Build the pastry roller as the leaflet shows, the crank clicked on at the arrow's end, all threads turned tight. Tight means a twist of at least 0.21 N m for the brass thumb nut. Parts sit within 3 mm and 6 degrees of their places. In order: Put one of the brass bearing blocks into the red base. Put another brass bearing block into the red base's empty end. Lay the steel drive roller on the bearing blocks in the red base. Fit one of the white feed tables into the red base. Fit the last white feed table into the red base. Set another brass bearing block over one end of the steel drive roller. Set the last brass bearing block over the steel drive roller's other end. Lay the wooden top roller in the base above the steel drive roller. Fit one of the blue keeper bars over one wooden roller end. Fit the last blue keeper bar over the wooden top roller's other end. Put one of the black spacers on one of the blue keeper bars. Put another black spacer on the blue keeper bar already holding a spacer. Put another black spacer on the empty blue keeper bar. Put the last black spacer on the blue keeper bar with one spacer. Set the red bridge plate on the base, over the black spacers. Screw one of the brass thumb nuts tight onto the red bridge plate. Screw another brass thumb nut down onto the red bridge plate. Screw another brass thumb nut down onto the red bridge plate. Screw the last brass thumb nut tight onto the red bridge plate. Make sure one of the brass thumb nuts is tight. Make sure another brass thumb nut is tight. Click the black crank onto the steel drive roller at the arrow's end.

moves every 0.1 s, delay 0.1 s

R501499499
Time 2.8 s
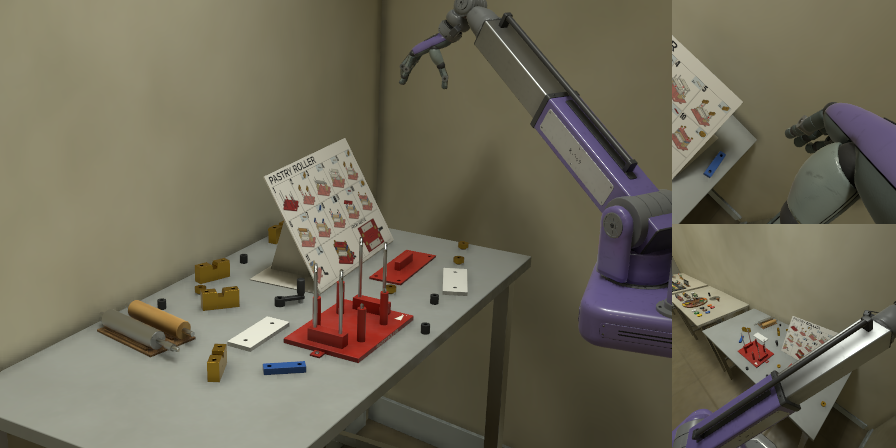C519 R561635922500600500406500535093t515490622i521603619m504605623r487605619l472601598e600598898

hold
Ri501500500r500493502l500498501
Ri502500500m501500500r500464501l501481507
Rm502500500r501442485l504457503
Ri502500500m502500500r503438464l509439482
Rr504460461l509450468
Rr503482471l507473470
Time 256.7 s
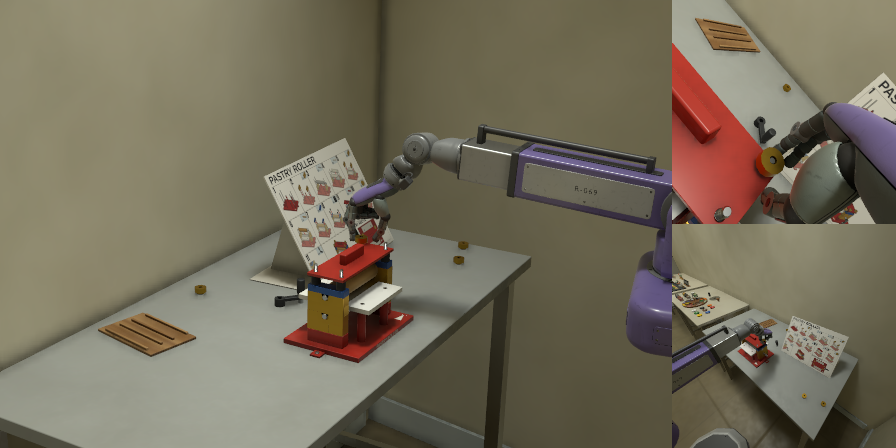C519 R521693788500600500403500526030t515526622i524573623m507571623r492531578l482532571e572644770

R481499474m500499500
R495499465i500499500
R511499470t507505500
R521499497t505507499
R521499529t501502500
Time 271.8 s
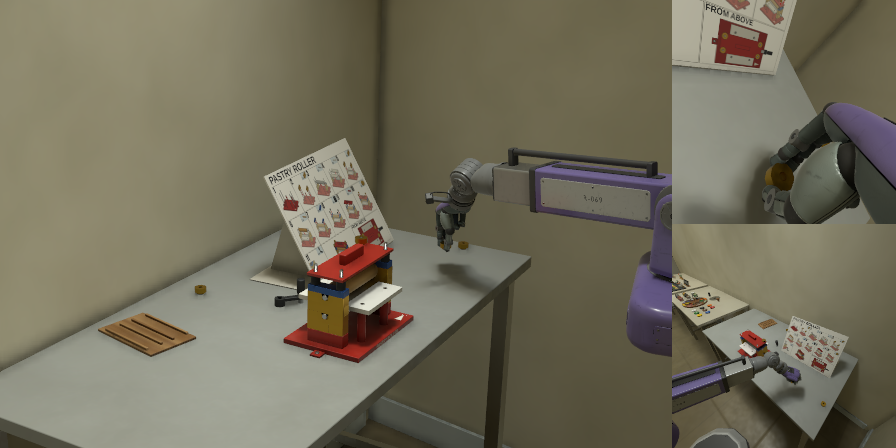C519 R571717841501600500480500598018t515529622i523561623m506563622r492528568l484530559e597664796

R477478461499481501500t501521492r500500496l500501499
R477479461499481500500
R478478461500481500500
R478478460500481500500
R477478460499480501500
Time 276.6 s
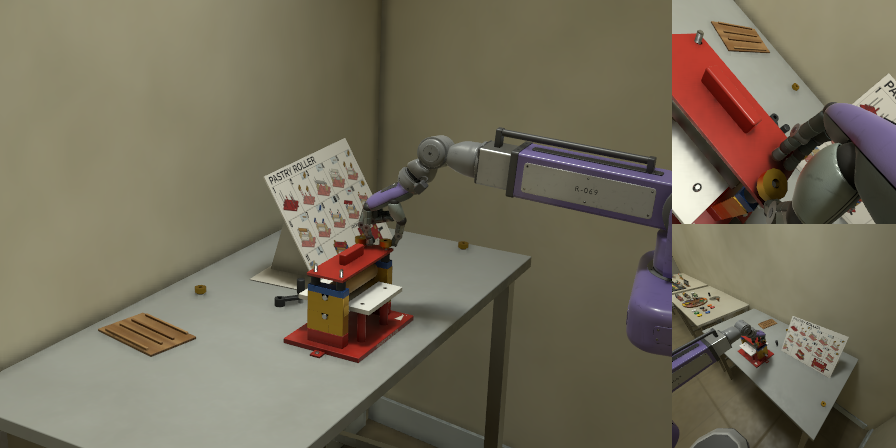C519 R529693775500600500404500526035t509518622i524569623m506569623r492530573l482531564e579644760

R523499513t502504500r500501503l500500505
R516500537t500501500i500501500
R499500537l500500504
R484500517i498495499m499494498
R480499487m500499499
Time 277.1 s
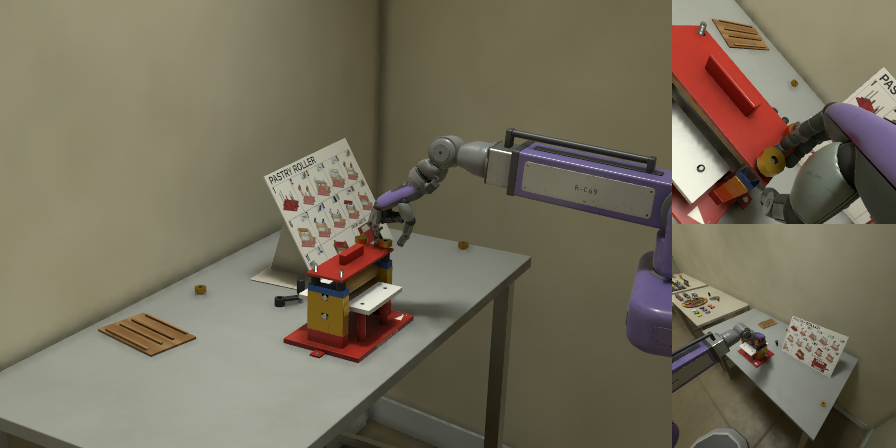C519 R534693780500600500403500526031t515526622i524573623m506571623r492531577l482532569e584644764

R487499467i500499500
R503499467
R517500482t508508500m500500501
R522500513t503504500
R517499537t501501500
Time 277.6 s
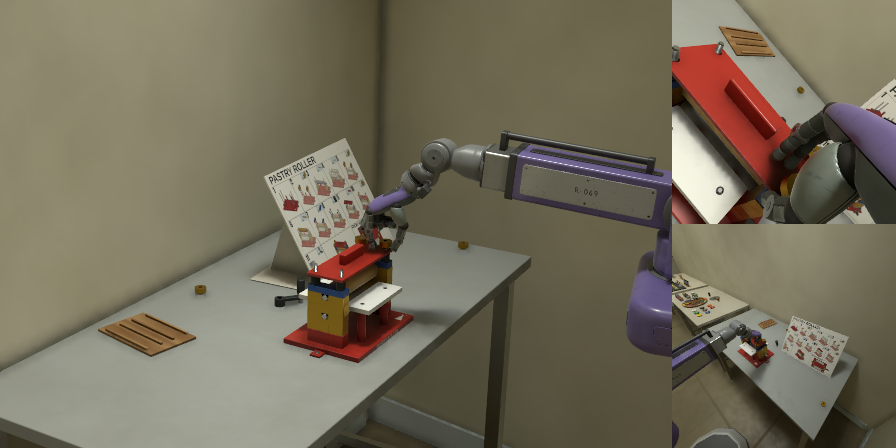C519 R531693770500600500404500527030t515525622i524570623m506570622r492531578l482532570e582644756

R499500536t499500500
R484500517m499494498
R480499487m500499499
R487499467
R503499466
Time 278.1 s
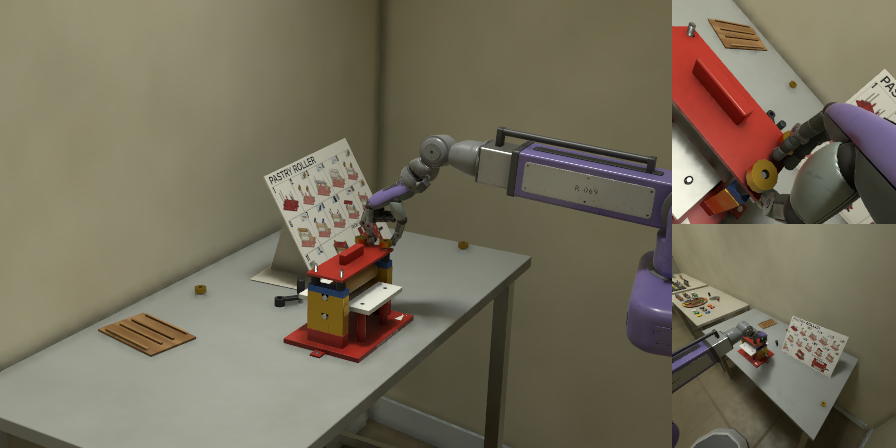C519 R530693779500600500404500526030t511524622i524570623m506569622r492531578l482532570e579644763

R516500482t508508499
R522500513
R517499537t501501500
R500500536
R484500517m499494499
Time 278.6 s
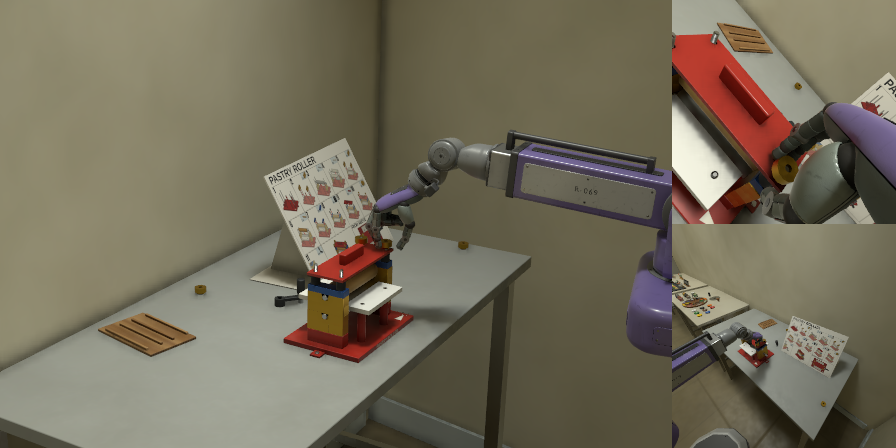C519 R534693776500600500403500526033t516526622i525574623m507574623r492531578l482532570e585644761

R479499487t499500500m500499500
R487499467r499500500
R504499466
R517499481t508508499
R522499513
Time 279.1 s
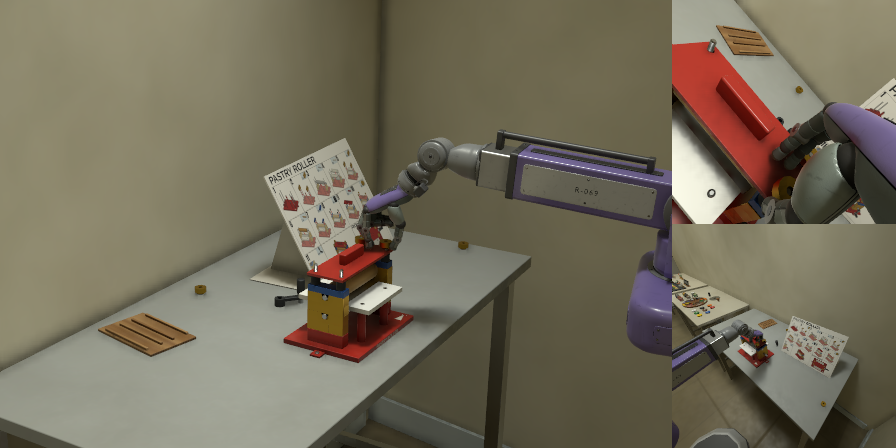C519 R529693771500600500404500526032t513523622i524570623m507569623r491531578l482532570e580644757

R516500537t501501500
R499500537
R485500517m499494499
R480499487m499498500
R486500467
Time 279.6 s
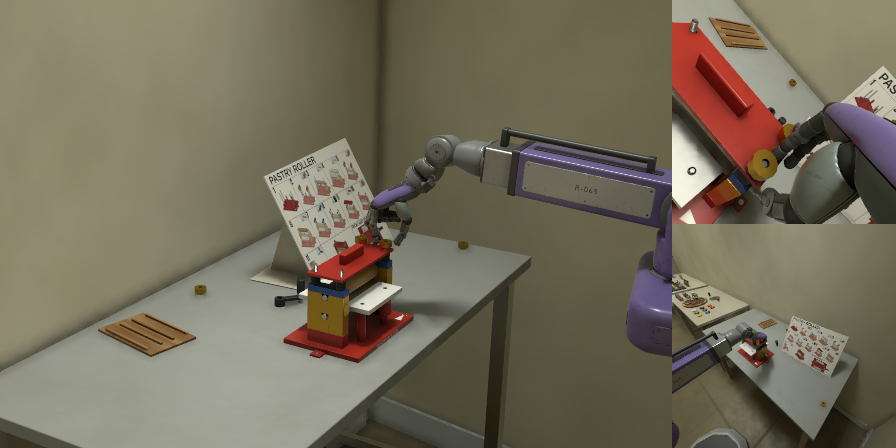C519 R532693781500600500404500526029t515526622i524570623m507570623r491531578l482532570e581644765

R503499467
R516500481t507508499m500501500
R522499513
R517499537t500501500
R500500537m499495499
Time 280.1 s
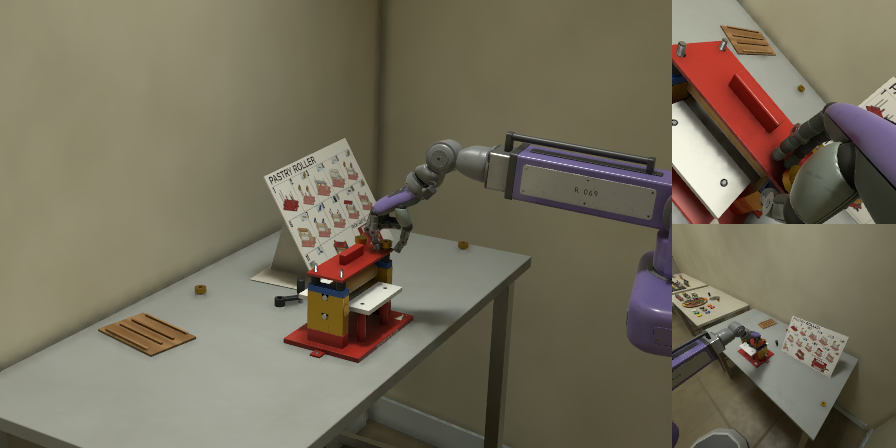C519 R533693771500600500403500526031t516526622i524570623m507574624r491531578l482532570e584644757

R484500517
R479499487
R486499467
R504499467
R517500481t509508499m501501500
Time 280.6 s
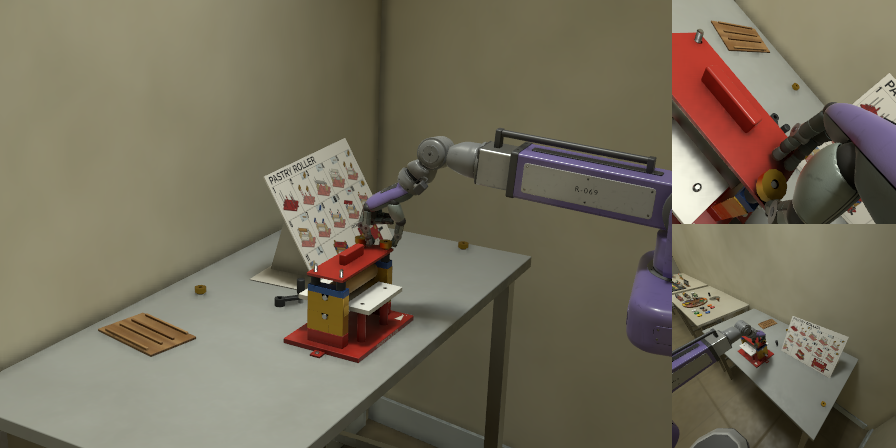C519 R529693775500600500404500526036t508518623i524570623m506569623r491531578l482532570e579644760

R522500513t503504499
R516499537t501501500
R500500537t499500500
R485500516m499495499
R479499487
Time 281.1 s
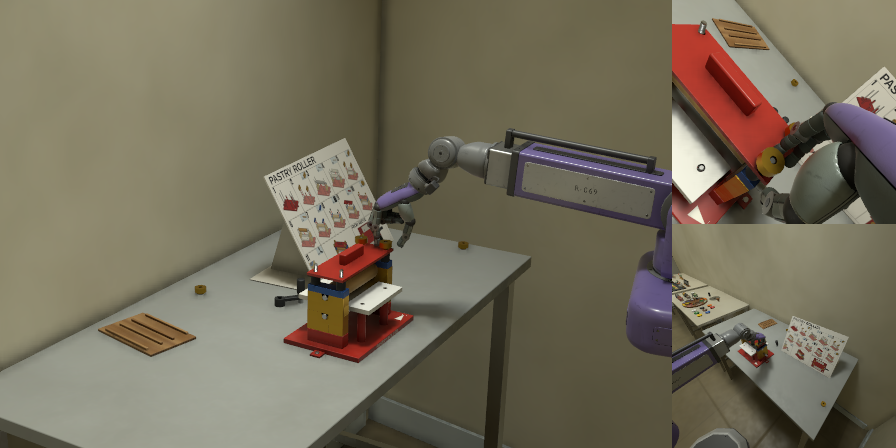C519 R534693780500600500403500526030t516526622i525573623m507571623r491531578l482532570e584644764

R486499467
R503499466t504502500
R517500481t508508499m500501500
R522500514
R517499536t500501500
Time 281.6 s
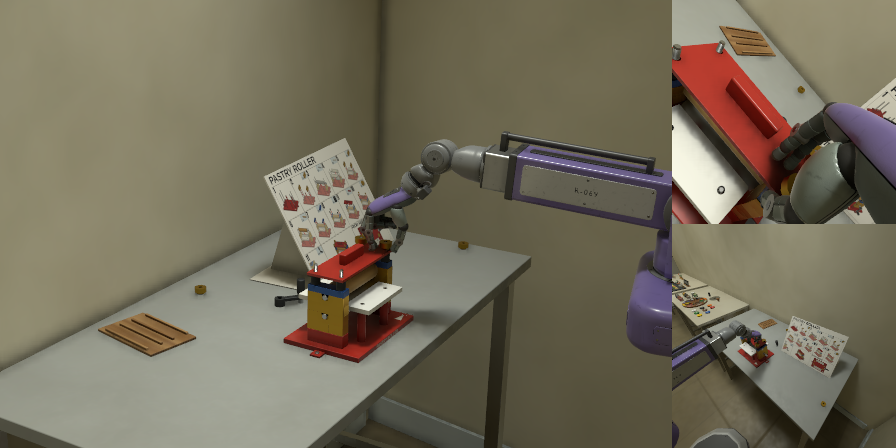C519 R531693770500600500404500527029t515525622i524570623m506569623r491531578l482532570e582645756

R503500525m499495499
R492500500m499494499
R490499489i498494499m500498500
hold
Ri500499500m500501500
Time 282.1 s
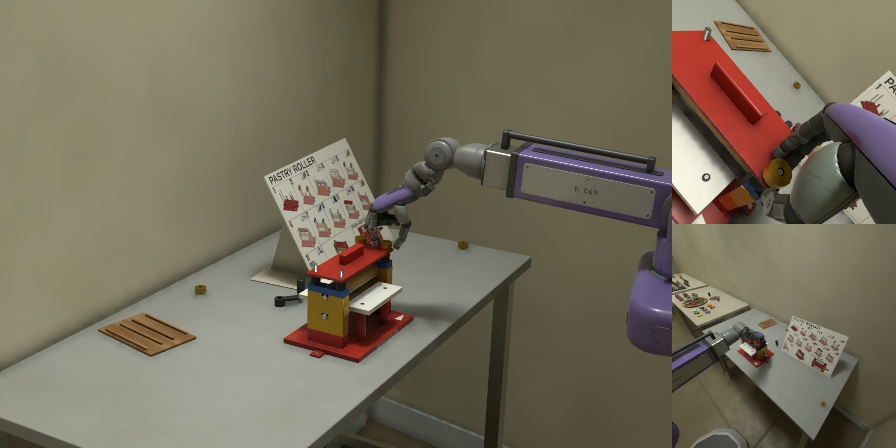C519 R532693776500600500404500526028t515526622i524570623m506569623r491531578l482532570e582645760

Ri501501500
hold
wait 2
R498499506
R495499517
R492500509
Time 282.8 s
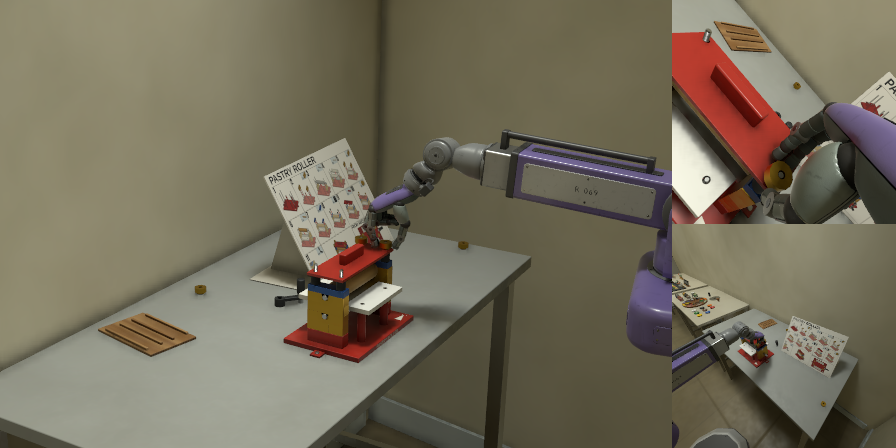C519 R532693776500600500404500526029t515526622i524570623m506570623r491531578l482532570e582644761

R490500484
R497499468
R510499471t507507499
R520500497t505508499
R522500528t501502499
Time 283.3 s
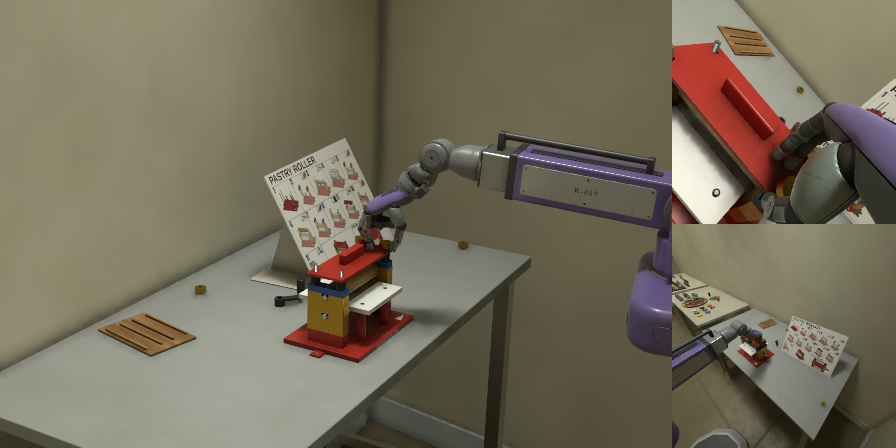C519 R530693770500600500404500527030t514524622i524570623m506570623r491531578l482532570e581644756

R508500538t500499500
R491500527t499499500m499492499
R480499501i498494500m500497500
R481499474i499498500m500499500
R494499465
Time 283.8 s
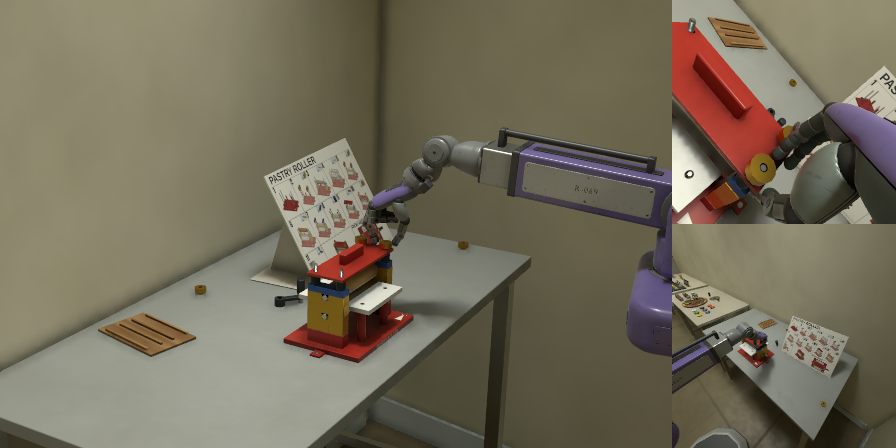C519 R531693780500600500404500526028t515526622i524570623m506569623r491531578l482532570e580645764

R511500471t508506500m500502500
R521500497t506507499m500501500
R522499528t502502500
R508499539
R490500527t499499500i500499500m499492498
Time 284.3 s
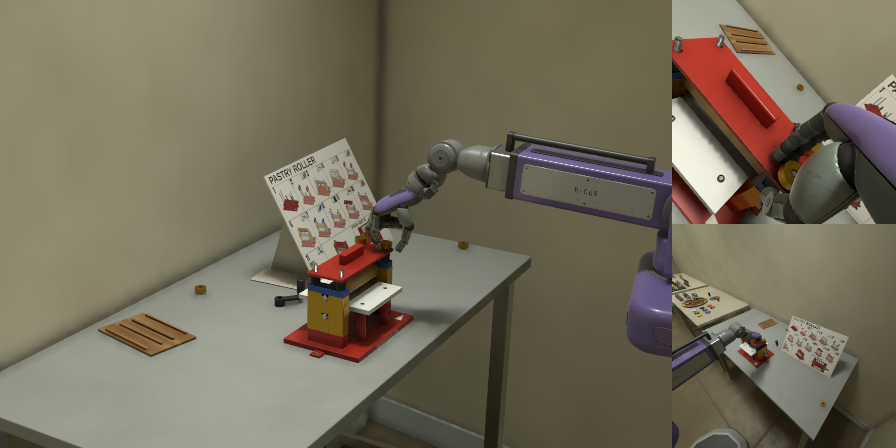C519 R534693774500600500403500526032t516526622i524570623m507577624r491531578l482532570e585645759

R481500501
R481499474m500499500
R494499465
R511499471t507506500
R521500497t505507499m500501500
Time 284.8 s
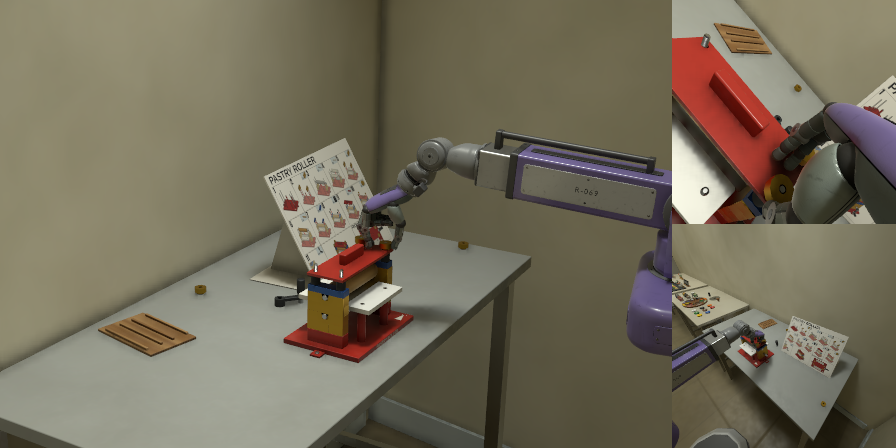C519 R529693773500600500404500526034t512520622i524569623m506569623r491531578l482532570e579645758

R521500528t501502500
R508500539
R491500528m499492499
R481499501i498494499
R481499475i499499500m500499500
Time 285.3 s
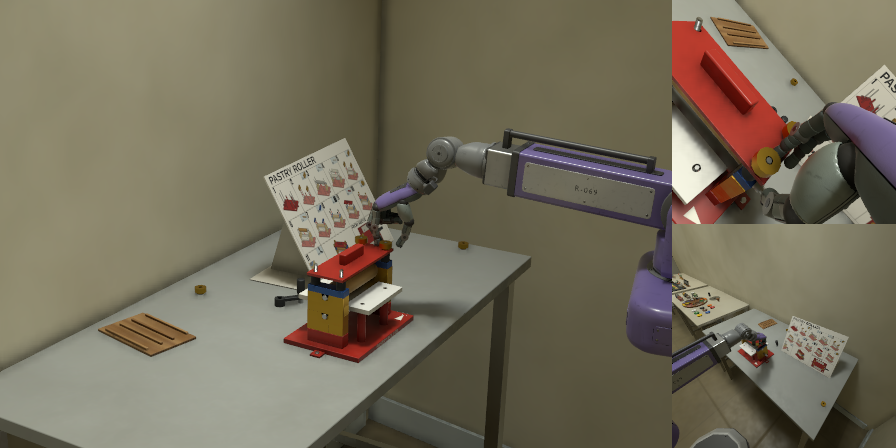C519 R533694780500600500404500526030t515526622i524571623m506570623r491531578l482532570e583645764

R494499465
R510500470t509506500m500502500
R521500496t508508499
R521499529t502502500
R510499533t499500500
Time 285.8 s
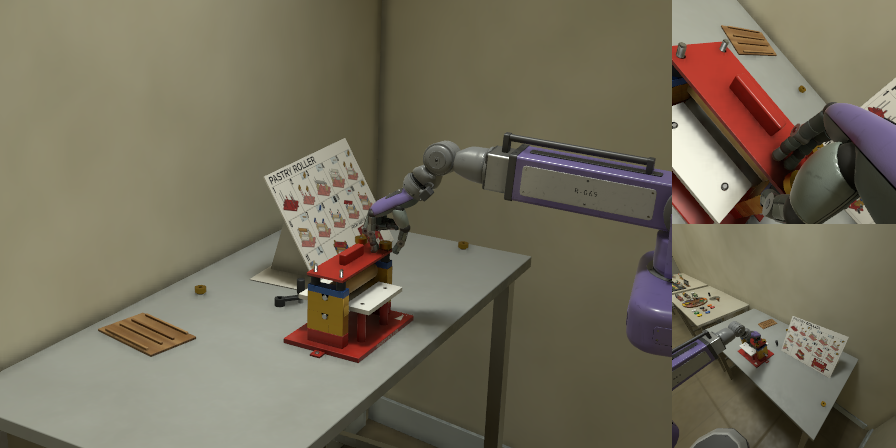C519 R532694770500600500404500526029t516526622i523570623m506570623r491531578l482532570e583645756

R496500511m499492499
R490499492i499493499
R492499490i500495499m500499500
Ri500499500
Rm500501500
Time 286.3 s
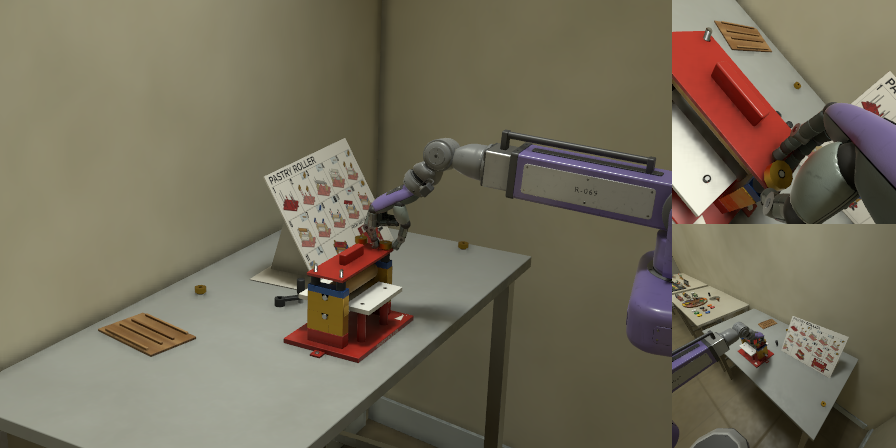C519 R532694775500600500404500526028t515526622i523569623m506569623r491531578l482532570e582645760

hold
R501499501500501500500t500502500i500498500m500498500
R501499501500504500500t500506500i500494500m500494500
R501499501500509500500i500494500
R501499500500512500500t500505500i500494500m500494500
R501499500500513500500t501508497m500496498
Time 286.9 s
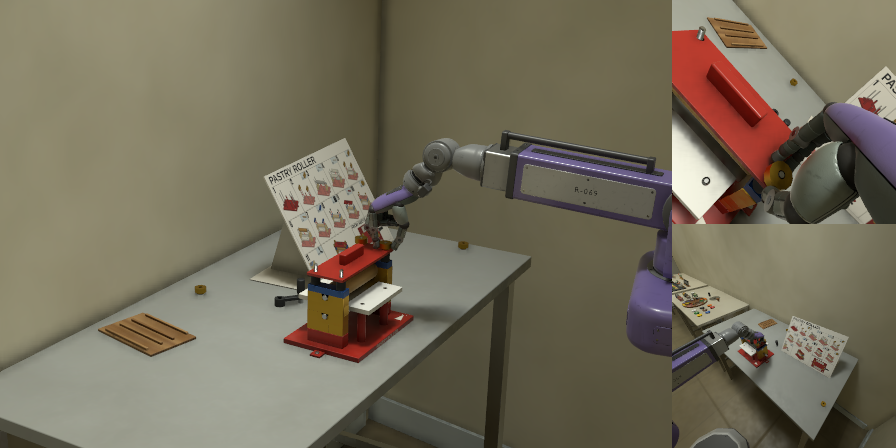C519 R532694776500600500405500532022t515528623i524565623m506566623r491531578l482532570e582645759

R501499500500516500500t503523490i498488497m499488494r501499496l501500498
R501499500500521500500t506536481i497481494m499480490l502499496
R500499501500533500500t507539479i497479493m499479490r501499496
R500499501500544500500t509539479i497479493m499478490r500499496l502500496
R500499501501551500500t511538479r500499496l502500496
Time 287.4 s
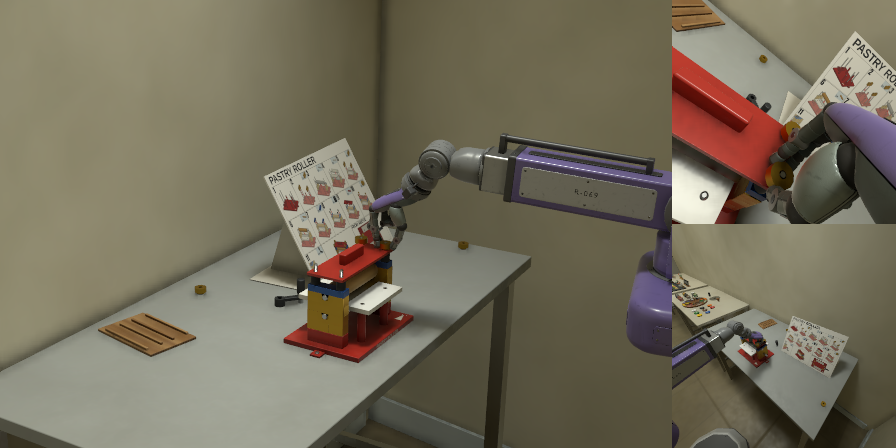C519 R532694775500600499423501564017t511531621i525562623m507565623r492530575l483531567e579645751

R501499502501553500500t514538479i495482494m497477489r500499496
R501498502500553500500i494484495r500499496l501499496
R501498502500553500500t517531485i494488496m496482492r500499496l500499496
R501498501500554499500t519523490i495491497m494486494r500499496
R501498501500552499500t520518494i497494499m495489496r500499496l500500498
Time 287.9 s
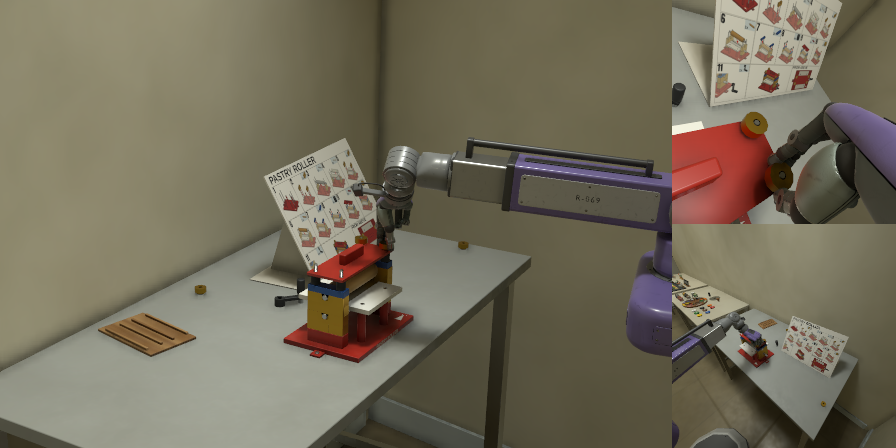C519 R531694776499600500503500600014t504532620i525560622m511564623r492529570l484530560e559645742

R501498501499540499500t519515496i498495499m498491497r500500496l500501498
R500498500499527500500i498493498
R498499501499514500500t519517494i498490497r500500497
Rt519521492i498488497m500494497r500500497
Rt516528487i497483495m500489495
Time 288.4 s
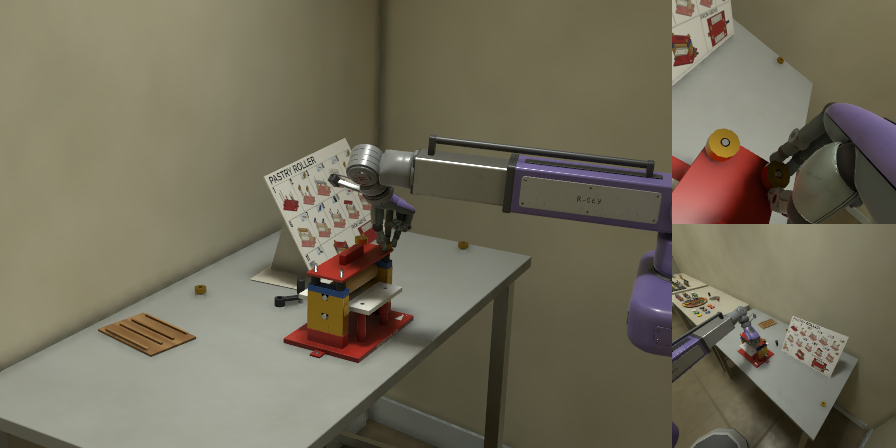C519 R532693776500600501560500580017t511531622i524564623m505562622r492528565l483531557e543644745

R499499502t516537480i496478493m500483492
Rt516538478i496476492m500483491
Rt509521492i498488497m499491496r500500499
Rt500499500i501500500m499500500r500500501
Ri501501500m499501500r500500501
Rt501499500m500501500r499500500
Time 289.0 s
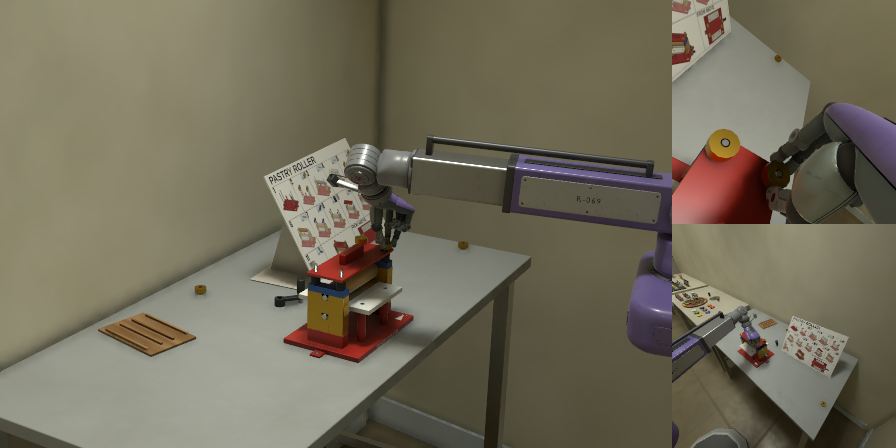C519 R532693776501600500561499579018t511530622i524564623m506563622r493528564l483531557e542644745

Rt501500500i500501500m500501500r500500499
Rt501500500i500502500m500501500
Rt502496500i500505500m500505500r501500500
Rt504492500i500508500m500510500r500500503l500500502
Rt505492500r499502509l500500509
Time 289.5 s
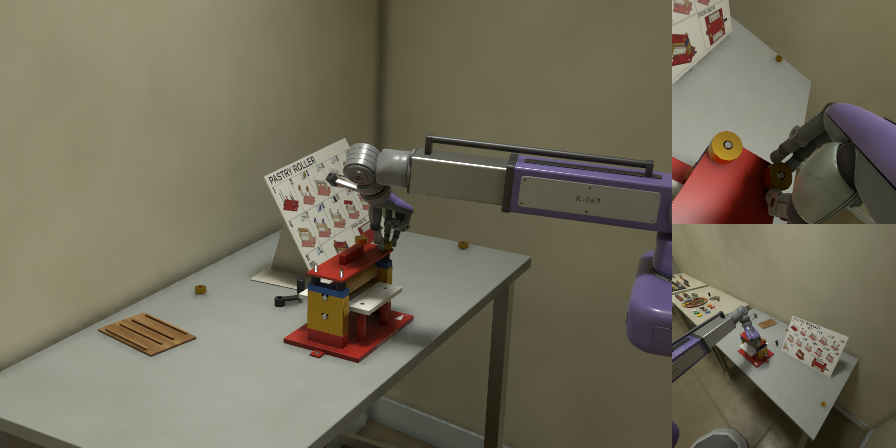C519 R532693776500600500561500579024t511527622i524567623m506566623r493528565l483531557e542644746

Rt503496500m500504500l499500506
Rt501500500r499501505l499501509
Rr499501503
R502492503r500501504l500501506
R505480507m501500500r500501503
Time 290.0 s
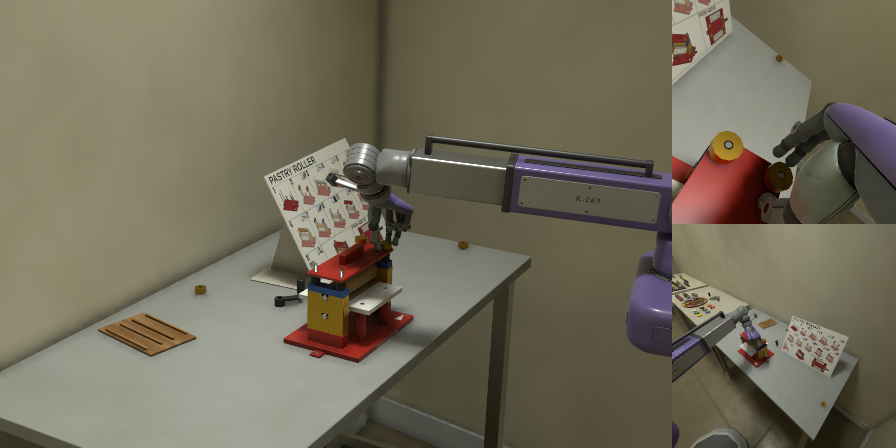C519 R532693776500600500561500579037t515521622i524573623m506573623r492530574l482531567e542644746

R510474517t500499500i499502500m501502500r500501502
R517480529l500501502
R522492540l500501501
R525502546t500499500
R526509547
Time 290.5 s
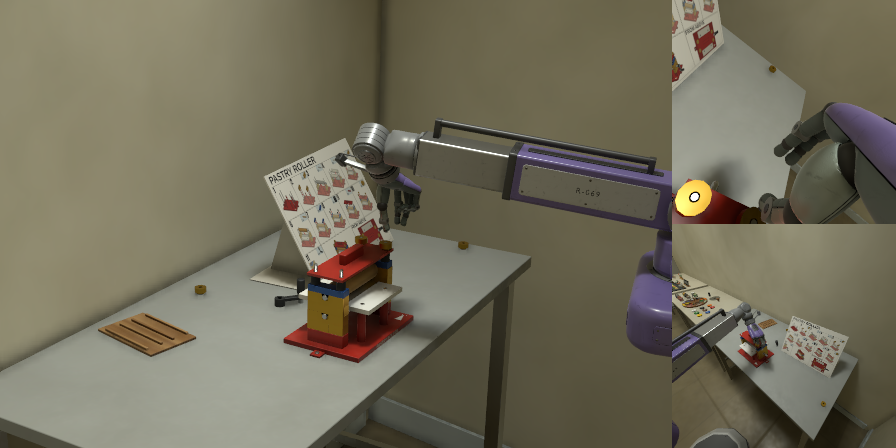C519 R537685787500600499561500580039t515521622i523575623m507575623r491532578l482532570e547637755

R526513547501499500500
R527514547
R526515547
R526515547
R526516547
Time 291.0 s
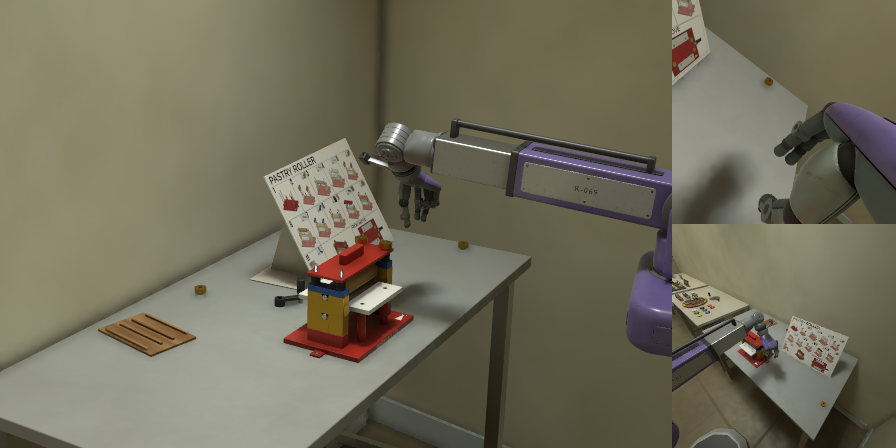C519 R551692811500600499560500580040t515520622i523575623m507575623r491532578l482532570e559643775

R526516546501499500500
R526517547
R526518547
R525517546
R525517545
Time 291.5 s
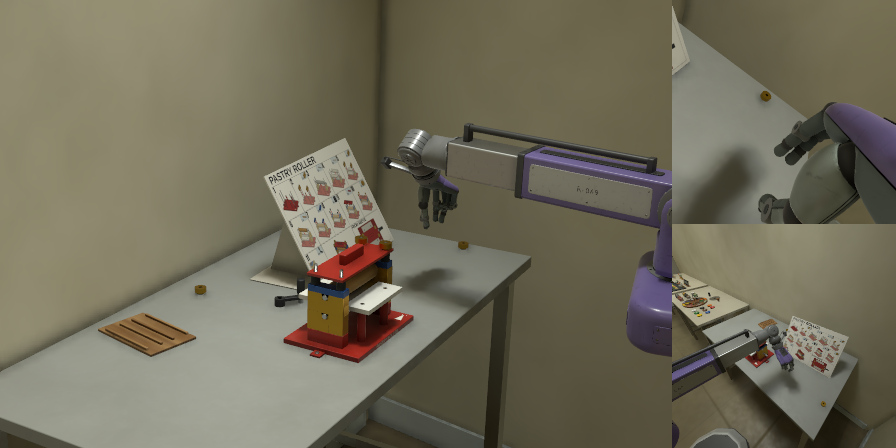C519 R564701835500600500559500581040t515520622i523575623m507575623r491532578l482532570e570650795

R525518545500499500500
R525518546
R525518546
R525518545
R524518545
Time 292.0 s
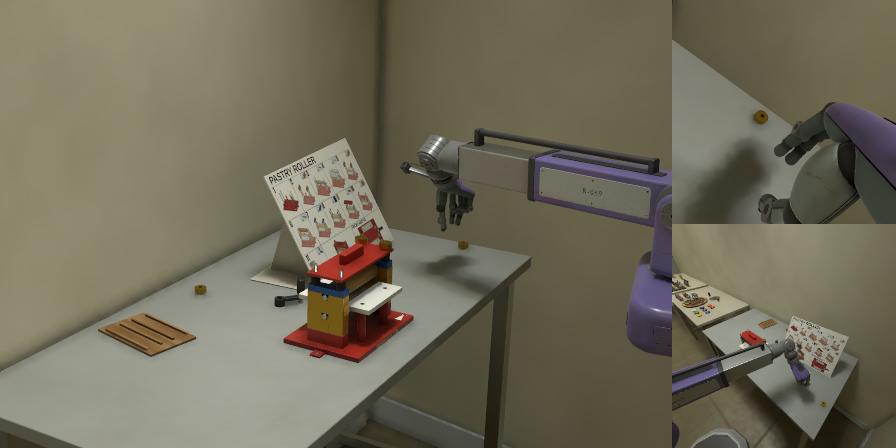C519 R577710859500600499558501581040t515520622i523575623m507575623r491532578l482532570e580658816

R524518546501499500500
R524517546
R523515541
R520512535
R513508524
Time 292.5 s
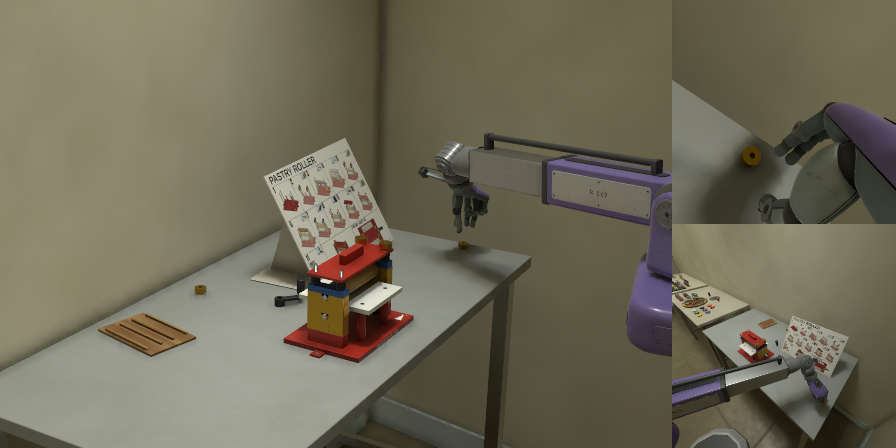C519 R589719882500600499558501582040t515520622i523575623m507575623r491532578l482532570e590666836

R506503511
hold
hold
hold
hold
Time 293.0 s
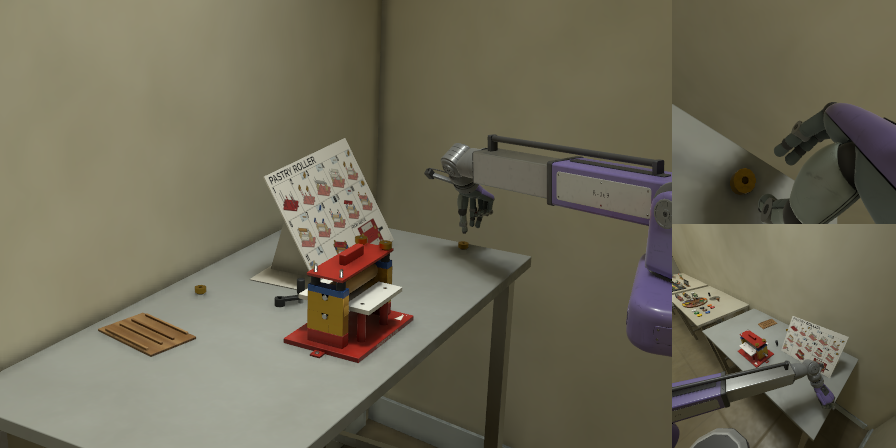C519 R593721888500600500558500582040t515520622i523575623m507575623r491532578l482532570e593668842

hold
R499499499
hold
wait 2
R496515502
R492530505
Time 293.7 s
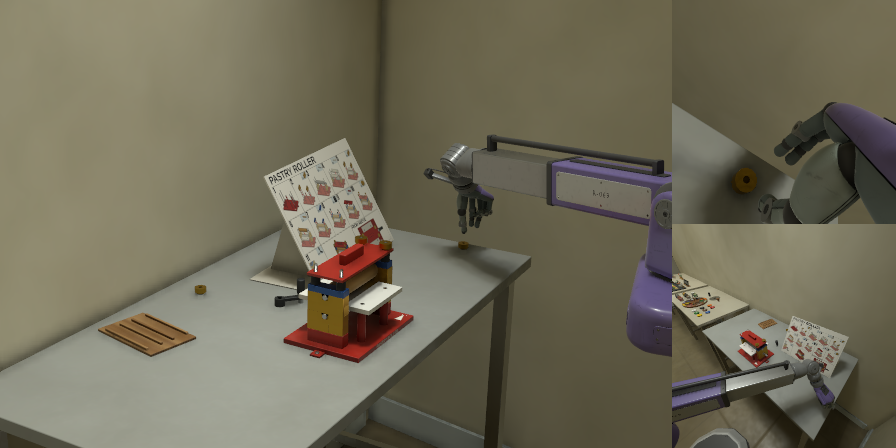C519 R592721888500600500558500582040t515520622i523575623m507575623r491532578l482532570e592668842

R492534505500499500500
R496525503
R499514500
hold
hold
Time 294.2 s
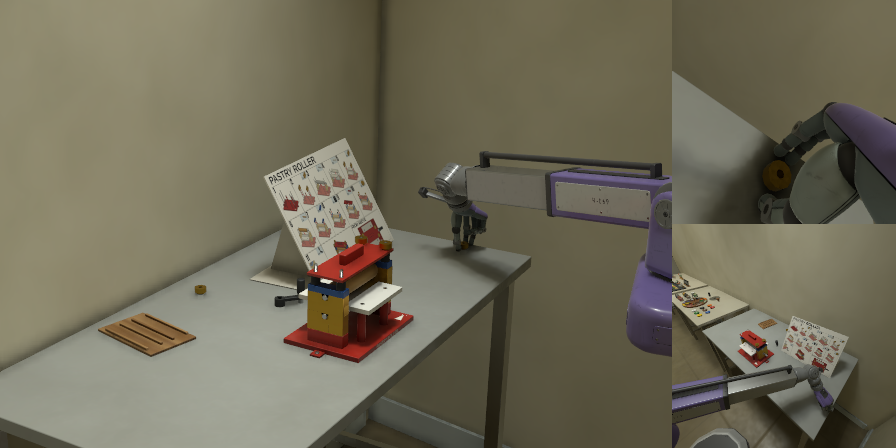C519 R589735890500600500557500582040t515520622i523575623m507575623r491532578l482532570e590680844

Rt500502500i500497500m500498500
Rt500505500i500494500m500495500
Ri500494500
Rt500505500i500493500m500495500
Rt500504500i500493500m500495500
Rt500504500i500493500m500495500
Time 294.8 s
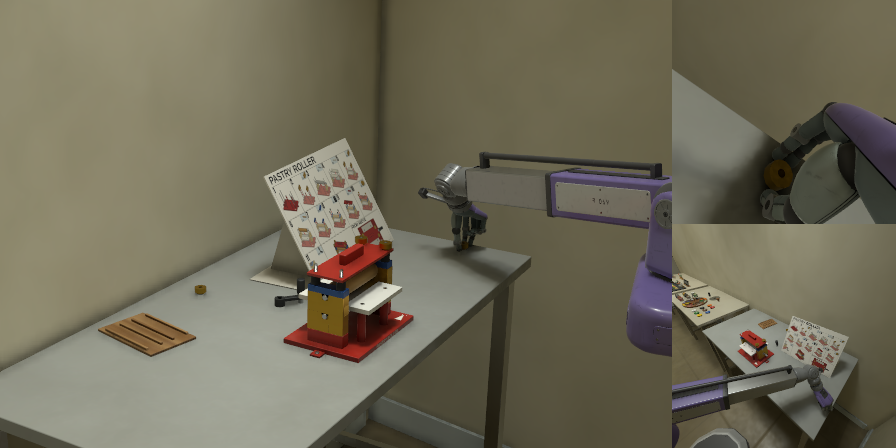C519 R589735890500600500557500582029t515525622i523569623m507570623r491532578l482532570e590680844

Rt500504500i500493499m500495500
Rt500500499i500498500m500495500
Rm500495500
Rt500502499i500499500m499500500
Rt501512497i499495499m499498498r500499498l501500499
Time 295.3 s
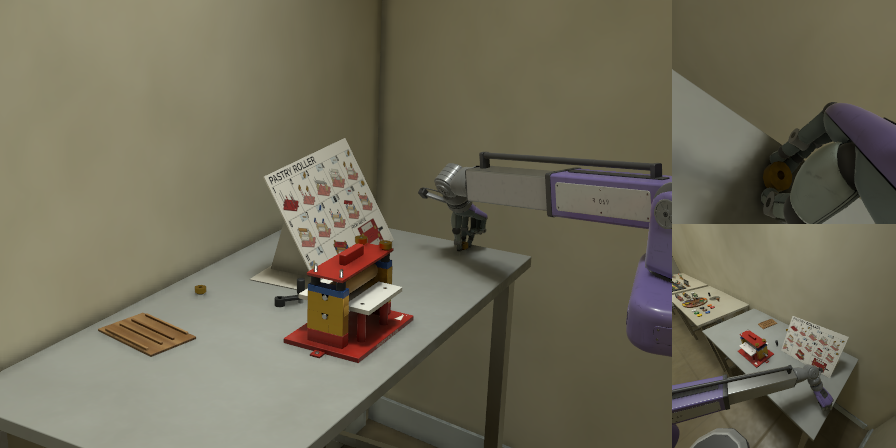C519 R589735890500600500557500582023t515526622i524564623m507563623r491532578l482532570e590680844

Rt502519495i499492498m499495497r500499496l501499496
R500497499i499491498m500493497l502499496
R497486494500498500500i499490498m500492497r500499496l502499496
R493474487500496500500r500499496l502500496
R486470476500491501500t502516495r500499496l501499496
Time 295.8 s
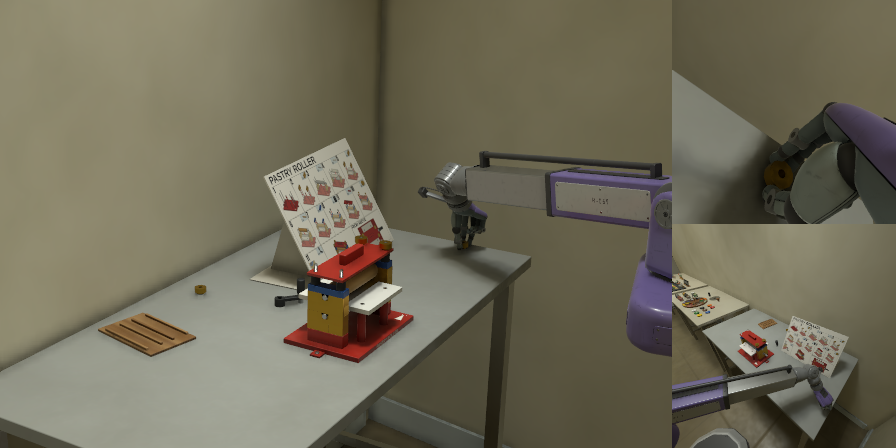C519 R589733889500600500556500583020t515529622i524563623m506564622r492531575l483531566e589678843

R479472465500487501500t502517494m500492497r500499496l501499496
R475474458500485500500t502520493i498490497m500491496r500499496l500499496
R474474457500485500500t503522492i498488497m500490496r500499496
R473474456500484500500m499489496r500499496l500500498
R473473456500483500500r500499496l501501498
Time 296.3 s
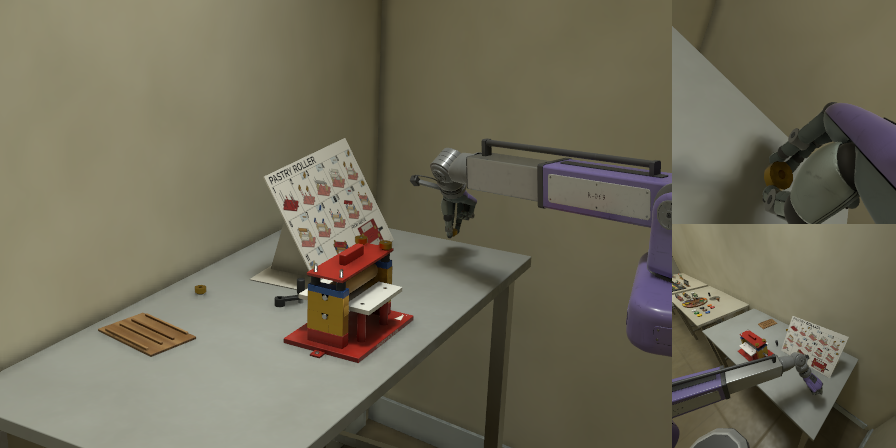C519 R578719872500600500537500593019t515529622i524562623m507564622r492529569l483530560e586666825

R473474456500484500500r500500496
R474474456500484501500
R473475455499484501500
R473475455499484500500t503523491m500490496r500500497
R473475456499483500500
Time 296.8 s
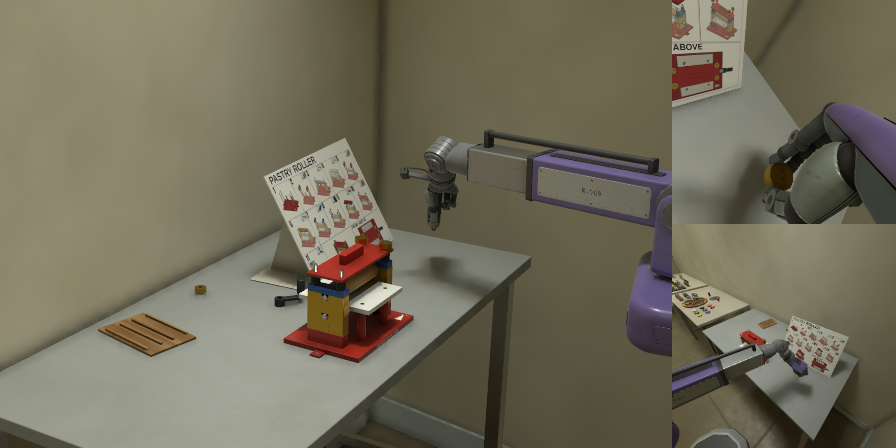C519 R564706850500600501509499600019t514528622i524561623m506563622r492529566l484531557e583655804

R473476456500483500500
R473477456500484501500
R472477455499483501500
R473478455499483500500
R472479454499483500500
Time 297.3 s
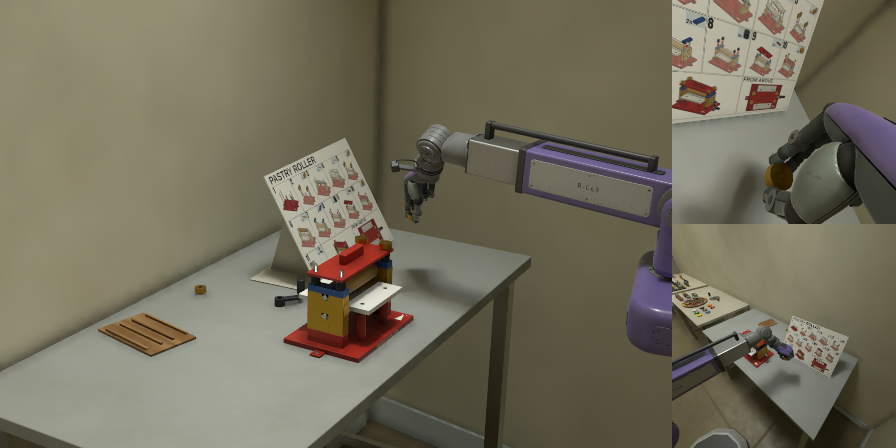C519 R549694827500600501480500598018t514528622i524561623m506563623r492528565l484531557e578645785

R472482454499483501500
R471482454500482501500
R471483454500483500500
R471485454499483500500
R471487453499482501500
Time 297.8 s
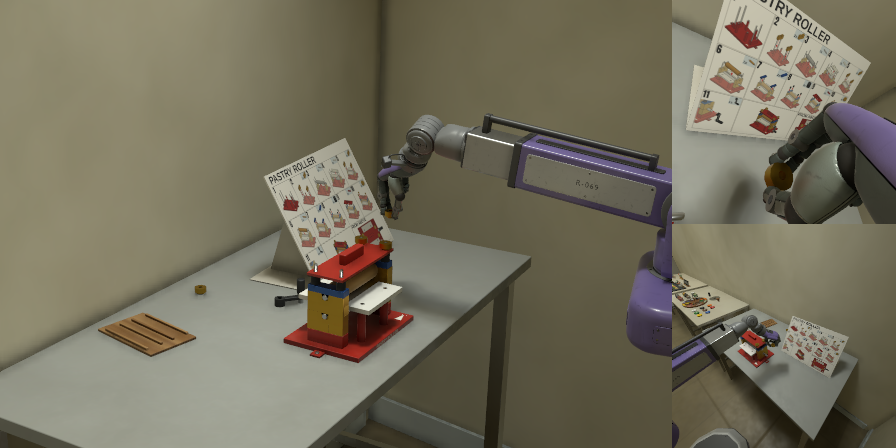C519 R534685803501600501451499587018t514528622i524561623m506563623r492528565l484531557e572637768

R471489453499482501500t505523492
R471491452499482500500
R470493453499482500500
R470496453499482501500
R470500453499482501500
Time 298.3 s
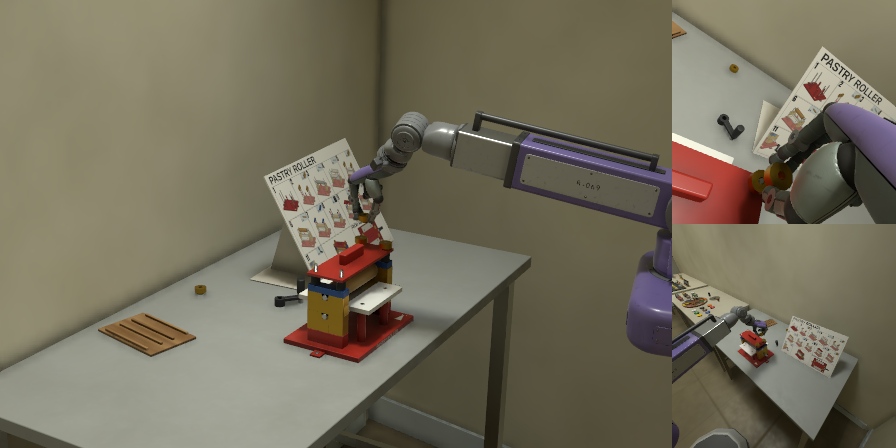C519 R518680778501600501426500567019t515528622i524561623m506563622r492528565l484531557e564633753

R470504452499482500500
R470507453499482500500
R471511454499483501500
R473514457499484501500
R478515465500487501500
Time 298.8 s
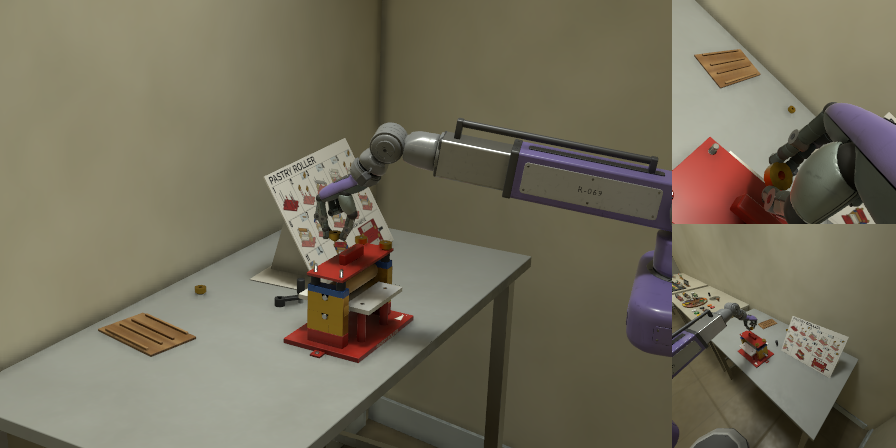C519 R502682754500600500409500541019t515528622i524561623m506563622r492528565l484531557e554635740

R484513474499490500500
R491508485499494500500
hold
Rt503520493i498491498m500492497
Rt503516495i498492498m500494498l499500500
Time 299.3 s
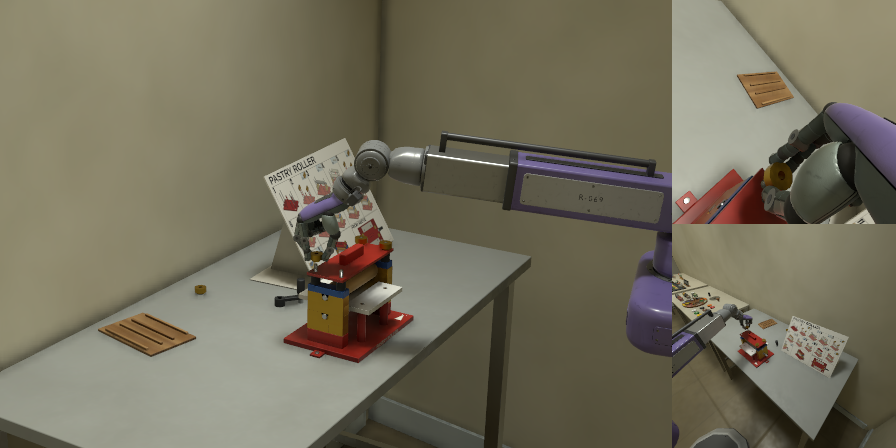C519 R495688742500600500404500526019t515528622i524561623m506563622r492528565l484531557e547640734

hold
hold
Rl501500501
R502499502
hold
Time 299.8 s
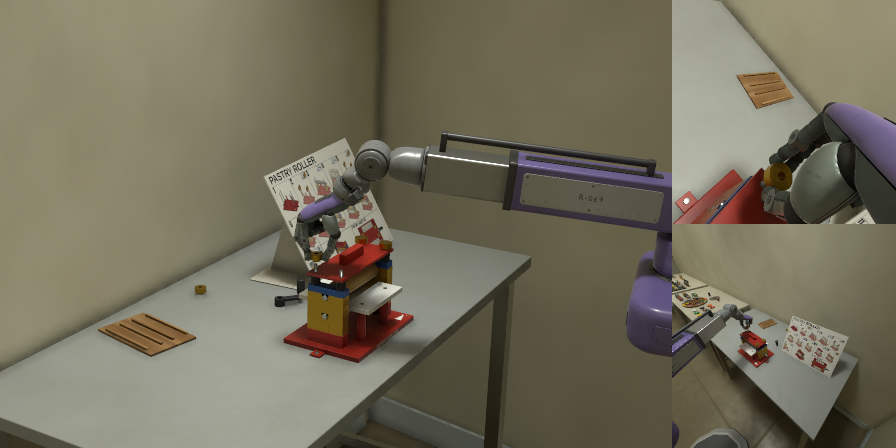C519 R495688742500600500404500527019t515528622i524561623m507563623r492528564l483531556e547640734

R502498502
hold
hold
hold
R500501500501500500500
R499503500502500499500
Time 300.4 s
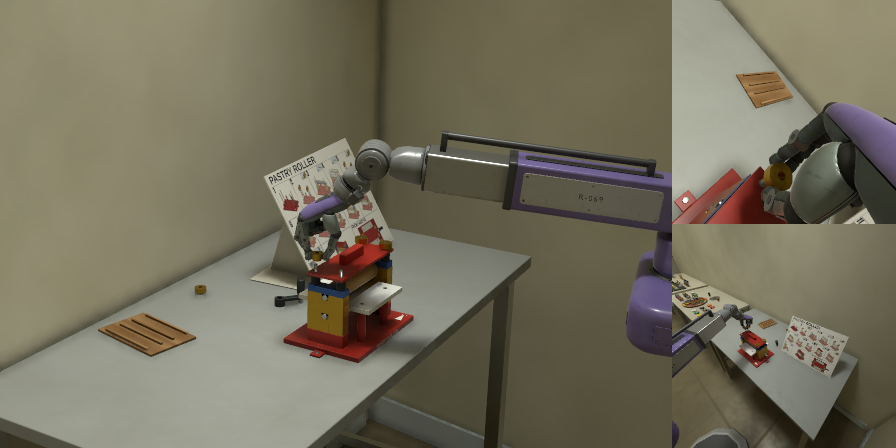C519 R495688742500600500404500527019t515528622i524561623m507563623r492528564l483531557e548639734

R499506501
R501507501
R501508501
R501508500
R501505500
